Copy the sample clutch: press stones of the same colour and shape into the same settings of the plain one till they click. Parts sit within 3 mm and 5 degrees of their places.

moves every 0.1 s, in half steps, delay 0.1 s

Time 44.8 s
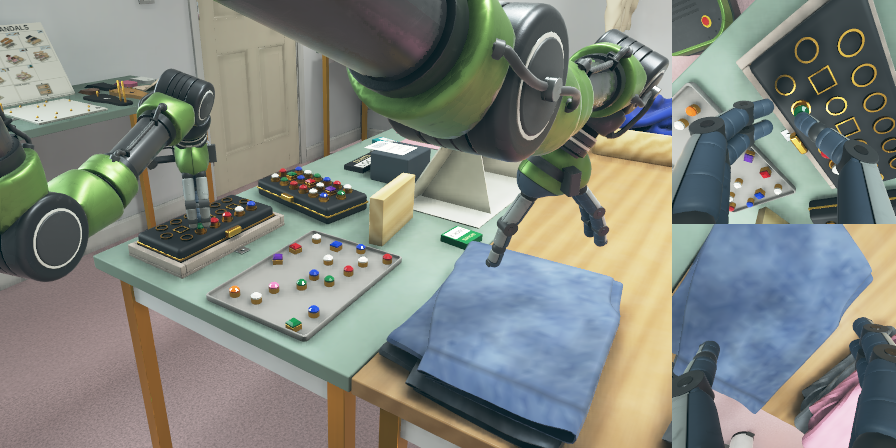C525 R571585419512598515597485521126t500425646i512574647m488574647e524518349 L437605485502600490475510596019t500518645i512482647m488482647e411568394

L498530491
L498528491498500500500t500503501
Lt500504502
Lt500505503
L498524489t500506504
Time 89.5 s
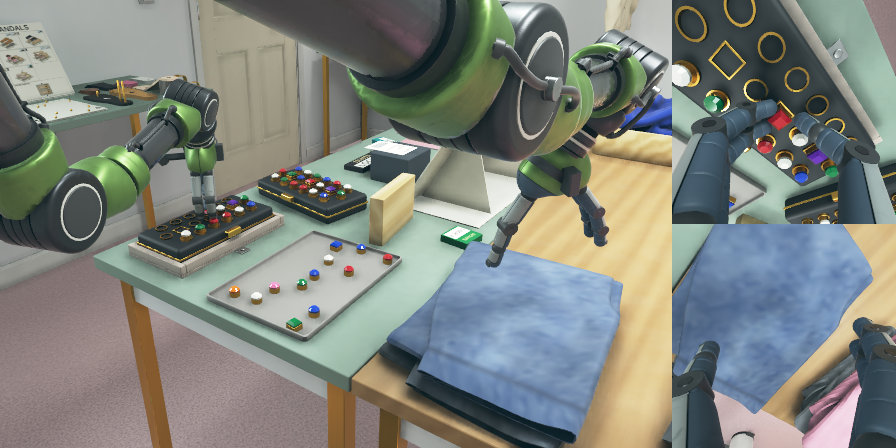C525 R571586419512598515597485520126t500425646i512574647m488574647e524518349 L436610505500600501485499599020t500519645i512483646m488481647e414565405

L499452494498500500500
L503454476488500498500
L507472458478500497500t500501500i500501500
L506498462478502497500
L503516478
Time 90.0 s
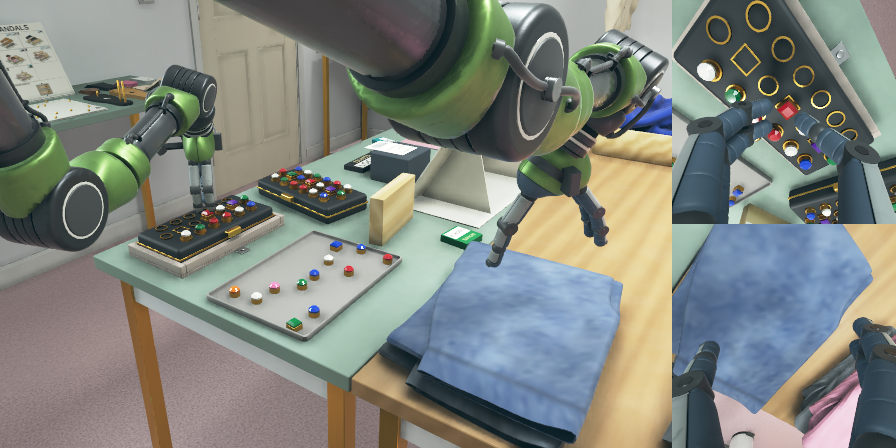C525 R571586419512598515597485520126t500425646i512574647m488574647e524518349 L437604502501600496485505599021t500519645i512480647m488481647e414565406

L498530489494500499500
L498534491
L498530489t500502501i500499500
Lt500503502
Lt500504503
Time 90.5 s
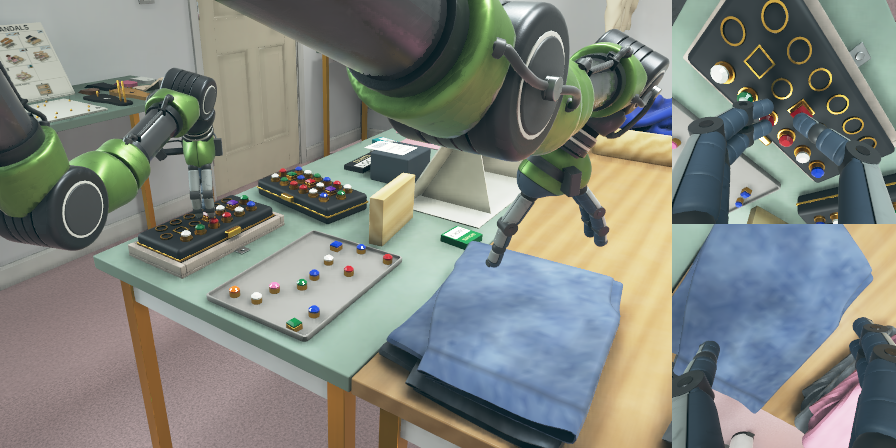C525 R571585418512598515597485520126t500425646i512574647m488574647e524517349 L437606500502600492486509599019t500518643i512481647m488481647e414565406

hold
Lt500505504
Lt500506504
L500514492t500507504
L499492494t500508504
L512482484494502501500t500504503i500501500
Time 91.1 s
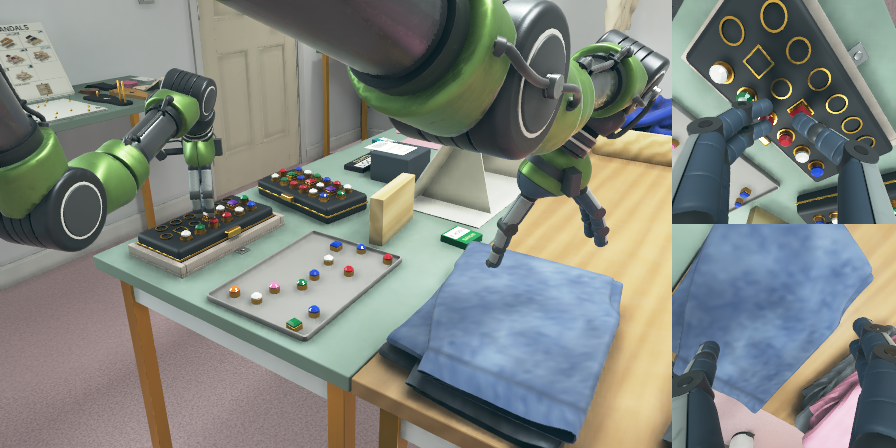C525 R571586418512598515597485520126t500425646i512574647m488574647e525517349 L437606499501600492486508599020t500518645i512480647m488481647e414565406

L530482463498506500500t500503502
L554486436500512498500t500501500
L572492411502516498500t500498499
L583496397504522499500
L588500392504524499500t500498499
